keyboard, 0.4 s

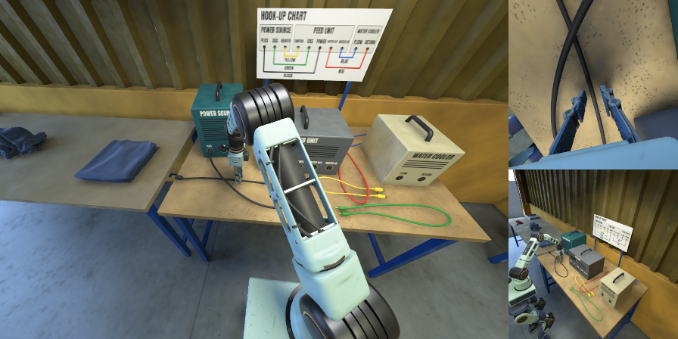R -74 636 552, 0 100 -1, 12 1 99, 33. Base. Camera 662, 0 72 69, 100 0 0

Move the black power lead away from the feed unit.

> f4
